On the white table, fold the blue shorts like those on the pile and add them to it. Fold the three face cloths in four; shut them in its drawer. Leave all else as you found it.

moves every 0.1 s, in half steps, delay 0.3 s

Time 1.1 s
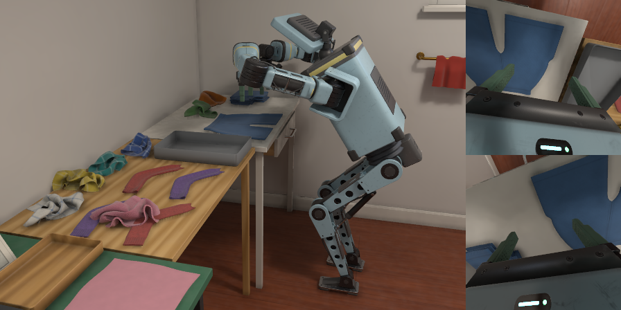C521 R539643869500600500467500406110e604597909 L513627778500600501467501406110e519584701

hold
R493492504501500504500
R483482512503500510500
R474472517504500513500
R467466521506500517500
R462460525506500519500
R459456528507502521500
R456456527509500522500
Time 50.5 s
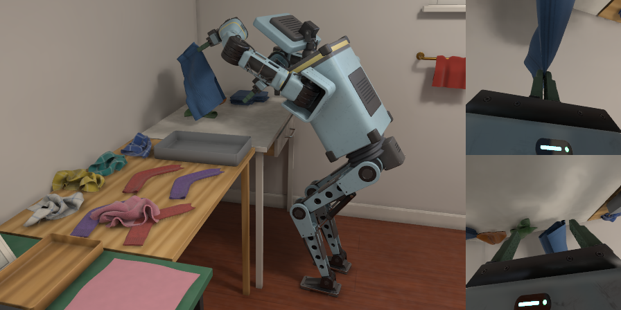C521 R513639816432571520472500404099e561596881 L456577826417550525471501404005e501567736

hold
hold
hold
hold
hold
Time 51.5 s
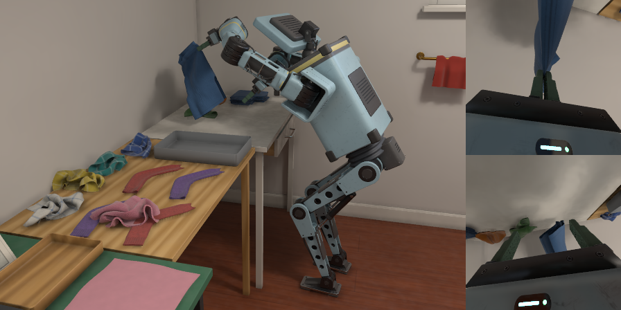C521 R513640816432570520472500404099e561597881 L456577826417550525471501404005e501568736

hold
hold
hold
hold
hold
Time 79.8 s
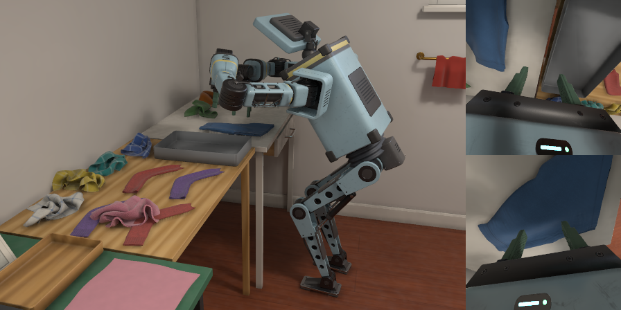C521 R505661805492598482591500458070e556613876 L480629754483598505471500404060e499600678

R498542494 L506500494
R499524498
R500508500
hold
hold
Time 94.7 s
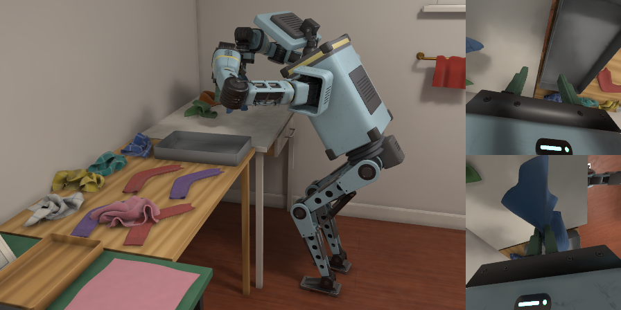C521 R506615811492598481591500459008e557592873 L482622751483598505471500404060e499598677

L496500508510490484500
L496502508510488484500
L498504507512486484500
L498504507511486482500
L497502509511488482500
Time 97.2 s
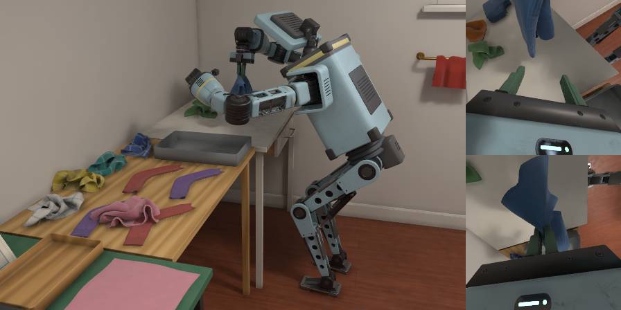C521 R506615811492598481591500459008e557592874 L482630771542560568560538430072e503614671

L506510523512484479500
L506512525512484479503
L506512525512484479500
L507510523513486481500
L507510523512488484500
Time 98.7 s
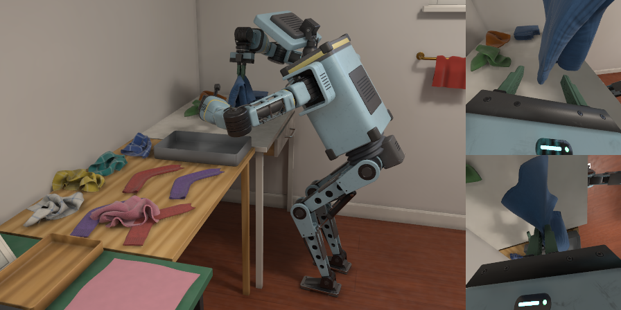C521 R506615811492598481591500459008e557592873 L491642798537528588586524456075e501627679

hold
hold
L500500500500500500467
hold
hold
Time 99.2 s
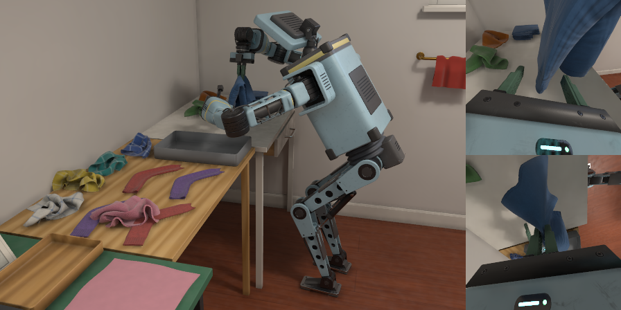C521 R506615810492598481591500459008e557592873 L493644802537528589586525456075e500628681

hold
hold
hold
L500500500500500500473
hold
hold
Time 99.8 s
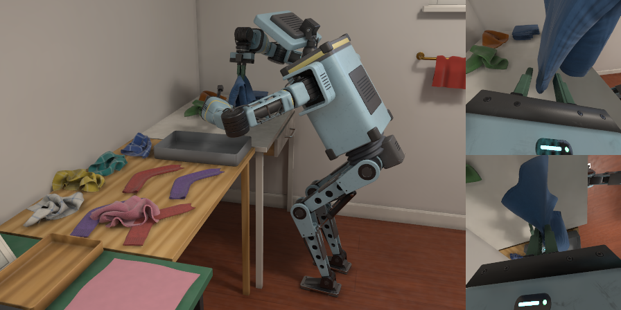C521 R506615811492598481591500459008e557592874 L493644802537528588586525456042e500628681

hold
hold
hold
L500500500500500500493
L500500500500500500493
L500500500500500500495
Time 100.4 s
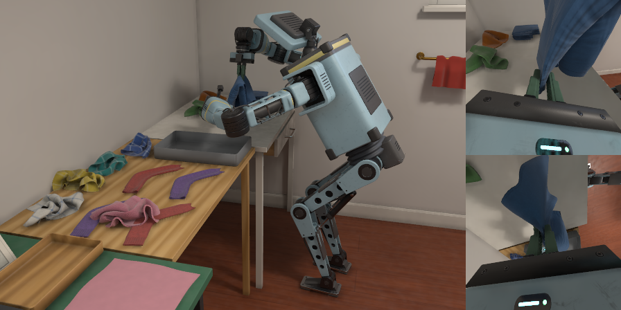C521 R506615811492598481591500459008e557592874 L493644802537528588586525456015e500628681

hold
hold
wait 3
R502500499 L494496502502502506500
R502502499e506492506 L489492504506504513500
R502504499e506484504 L485490505507506516500
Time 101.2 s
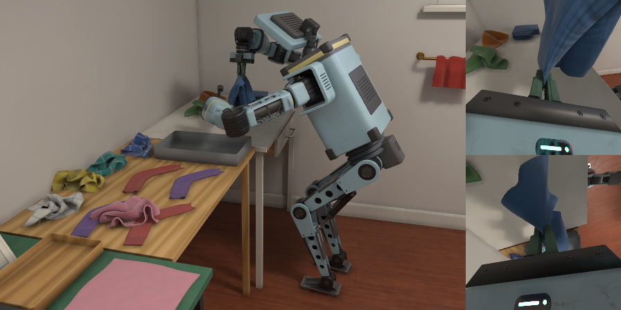C521 R506615811492598481591500459008e557592874 L493644802537528588586525456006e500628681

R504502499e506486504 L485490505506506517500
R504504499e503492503 L485486505508506518500
L485486507508506518500
R502504499 L484488507508506518500
R504504499 L483486506509506520500
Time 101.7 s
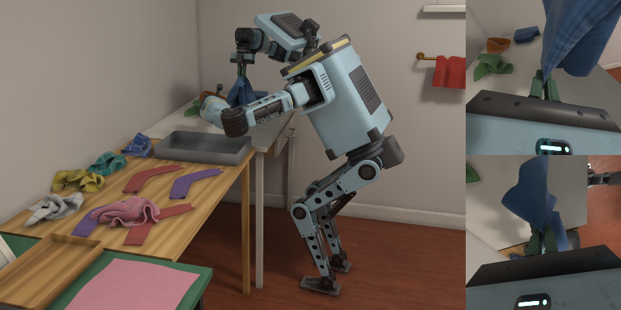C521 R507616810492598481591500460008e558590875 L490642803537528588580538454006e499628683

R504504499 L485486505509506522500
R502504499 L485484505509506522500
R502504499 L485482505509508522500
R502504499 L485482507509508522500
R502504499 L487482506510508524500
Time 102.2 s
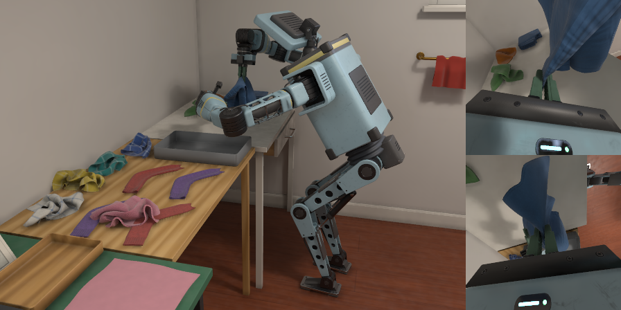C521 R507617810492598481591500459008e558590875 L485638805537528589568556454006e498629686

R502506499500500500505 L487482504510508524500
R500506500 L489480504510508524500
R500504500500500500510 L489480506510508524500e494492508
R501502502 L489480506512508525500
R499504503500500500509 L492478507512508525500
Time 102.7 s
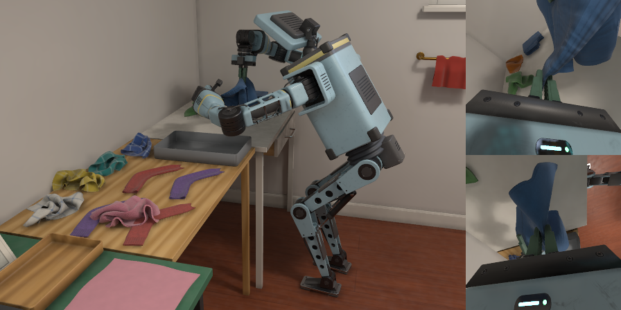C521 R508618810492598481591500459013e558591876 L482633806538528588550574455006e496629690

R499504503 L492478507511508526500
R499504503500500500509 L490476508511508526500
R501504504 L490476508511508528500
R501504504500500500509 L492476507511510528500
R499504504 L494474508513510527500
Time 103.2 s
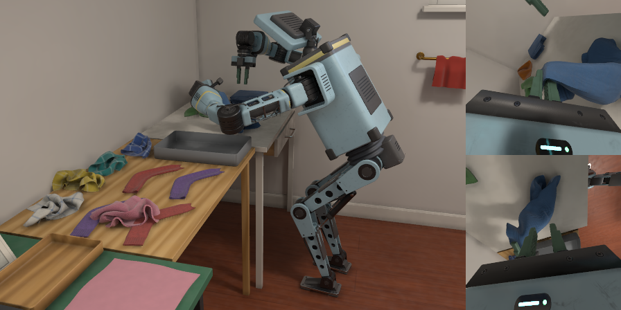C521 R508619810492598481591500459033e558592876 L479627808537528588527588461006e495628693

R499504504500500500509 L494474508513508527500
R500502506 L496474506511508528500
R502502506500500500508 L497474503511510528500
R502500506498500501500 L499474503511510528500e494486508
R502498508496500501505 L499474503509510529500
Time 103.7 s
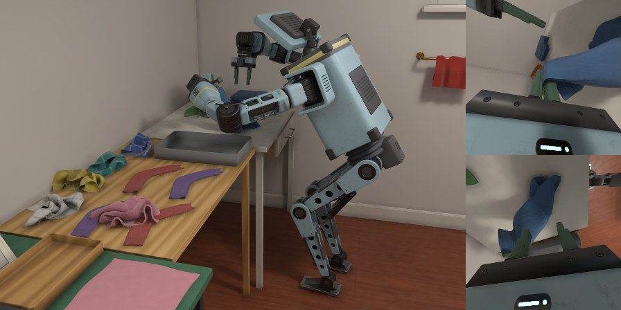C521 R508621811492598481591500460054e559593877 L477620810537528589499595470006e493627697

R507492515494500502500 L498470501507508529500
R510486524494500502506 L500470500505508530500
R515480533492500502500 L503470501504510530500
R517474541492500502505 L501470502504510530500
R519468544493500504500 L500468500505510530500
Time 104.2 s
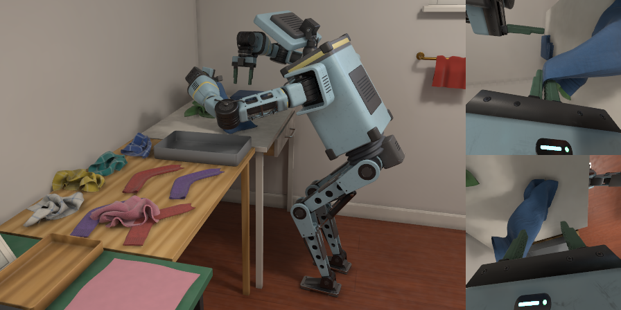C521 R509619815490597478591500459073e562594881 L476613810537530588471593480006e492623699

R521464546493500504505 L499468498505510530500
R521464546492498502500 L500468500505508530500
R519462544492498502505e535490531 L500470500505508530500
R517462541494500502500 L500470500503508528500
R516464535494500502503 L500472500505508528500
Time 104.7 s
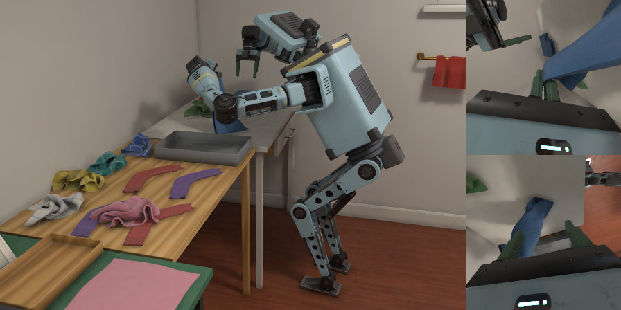C521 R514611826487595472591500459083e570594891 L477604810535537586443582488006e490618702

R511468526492500502500 L500474500505510528500
R504468520491500505500 L500476500507512527500
R501470516491500505500 L500474500508512525500
R497470518490498503503 L502476499508512525500e497486505
R493470517490498503500 L502478499508512525500e497486505
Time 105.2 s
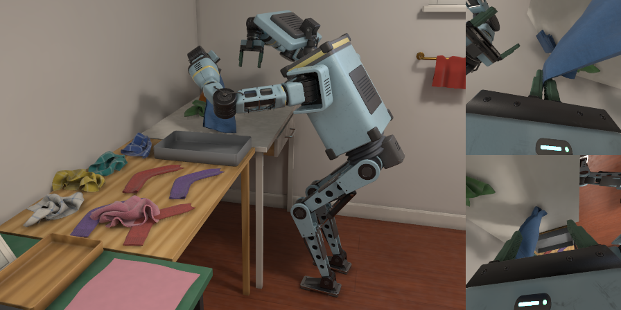C521 R518602836485592465592500460091e577592896 L477597810531542585423563497006e489614705

R491470518490498503500 L501478497509510522500e499492503
R488470516493500504500 L502478499509510522500
R487472517493500504500 L502480499507512523500
R484472516492498502500 L502482499507512523500
R482474516490498503503 L504482499509510520500
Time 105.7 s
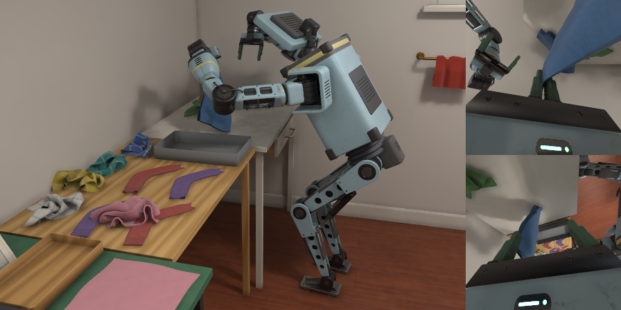C521 R516593841482588457592500461094e578591897 L477590810531542585411544511006e489611706

R482474514491500505500 L504482499509510520500
R481474513493500504500 L504484499507510521500
R480474511492498502500 L504484499506510519500
R480474511492498502500 L502484499506510517500
R478476511495500504500 L502486499506508517500
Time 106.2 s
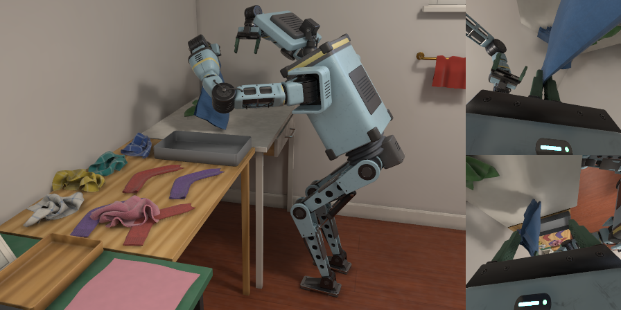C521 R511586845479584450592500462097e576589895 L478586810531542585405523523006e489610708

R480478509495500504503 L504488499507508516500
R481478506494500502500 L504488499507508516500
R481480506494500502500 L502490499504508513500
L502494499502504508500
R496498501 L500498500
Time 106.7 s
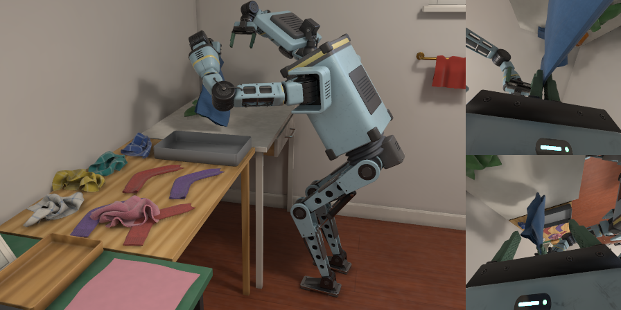C521 R506579848478580444593500463100e573586891 L479582810531542585405506531006e488609710

hold
hold
hold
hold
hold
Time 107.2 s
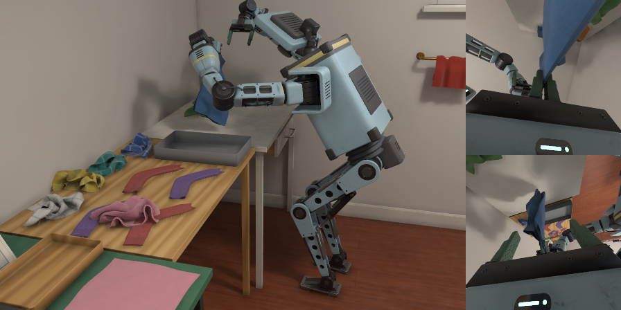C521 R504577848477579443593500463100e572585890 L479581810531542585406500534006e488608710

hold
hold
hold
hold
hold
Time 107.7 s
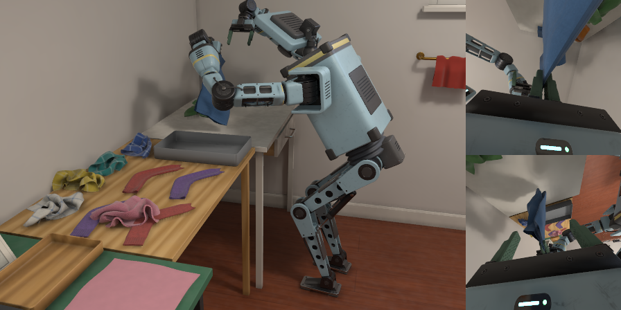C521 R503577848477579443593500463100e572585890 L479581810531542585406501534006e488608710

hold
hold
hold
hold
hold
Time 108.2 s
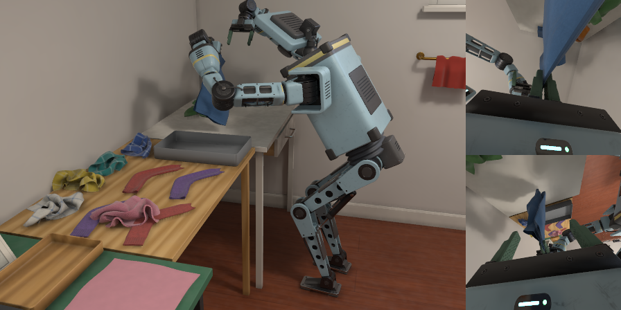C521 R503577848477579443593500463100e572585890 L479581810531542585406501534006e488608710

hold
hold
hold
hold
hold
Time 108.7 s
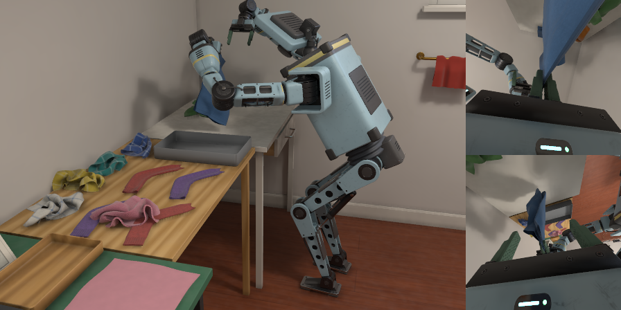C521 R503577848477579443593500463100e572585890 L479581810531542585406501534006e488608710

hold
hold
hold
hold
hold
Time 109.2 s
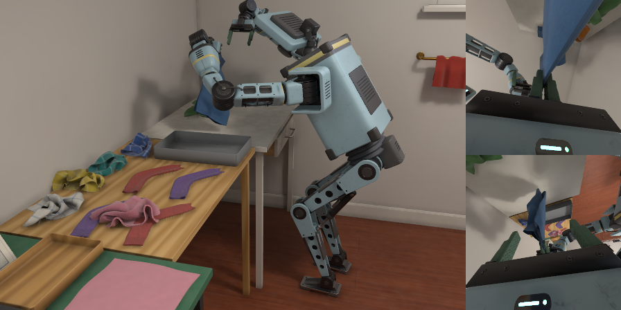C521 R503577848477579443593500463100e572585890 L479581810531542585406501534006e488608710

hold
hold
hold
hold
hold
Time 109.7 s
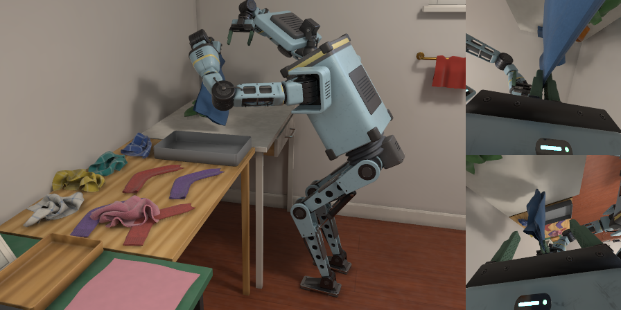C521 R503577848477579443593500463100e572585890 L479581810531542585406501534006e488608710

hold
hold
hold
hold
hold
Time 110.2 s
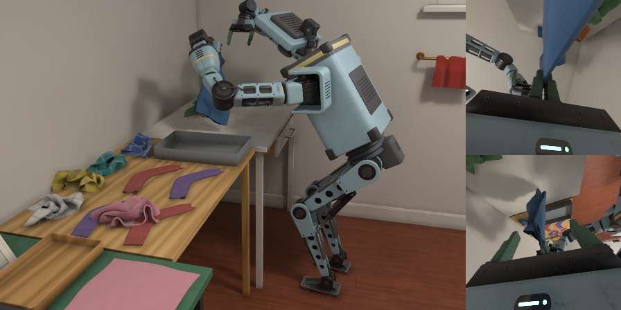C521 R503577848477579443593500463100e572585890 L479581810531542585406501534006e488608710

hold
hold
hold
hold
hold
hold
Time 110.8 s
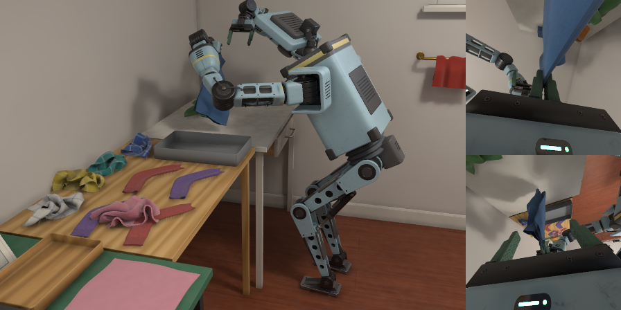C521 R503577848477579443593500463100e572585890 L479581810531542585406501534006e488608710

R484500488496500501500e496494493
R467498475494498502503 Le501496496
R460498467493498504500
R457498464493498504500
R454502462490498503500
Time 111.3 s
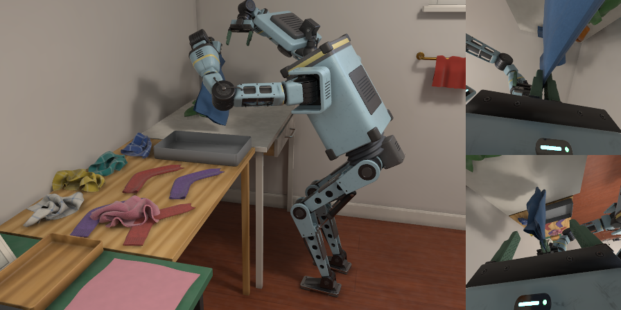C521 R500577846477578441593499463100e571583888 L479581810531542585406501534006e488608710

R455500458491498505500
R459502457491498505500
R465504457489498504500
R471506457490498503503
R476508457493500504500
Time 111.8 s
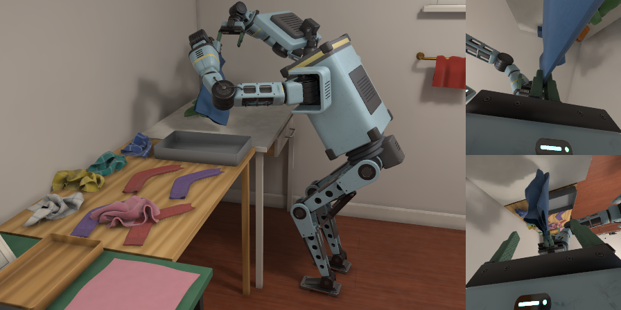C521 R488577835476572434594500465103e563583879 L479581810531542585406501534006e488608710

R482516457495500504500
R487528460
R486538464
R488542468e494518500
R491540473e497518503
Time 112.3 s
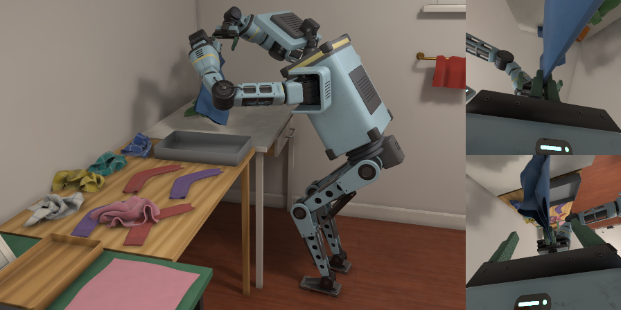C521 R482581823475567430594501466106e558588874 L479581810531542585406501534006e488608710

R493534479e496522501
R496522487
hold
hold
hold
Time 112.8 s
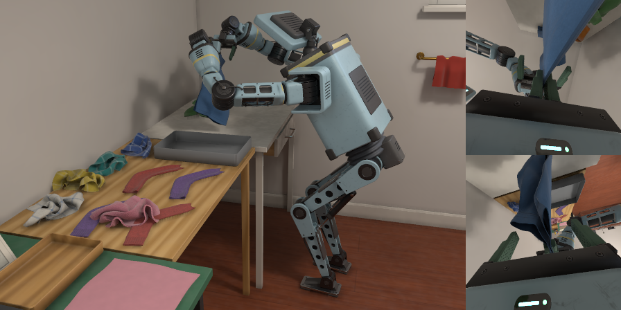C521 R479591817475567430594501466106e557593874 L479581810531542585406501534006e488608710

hold
hold
hold
hold
hold
hold
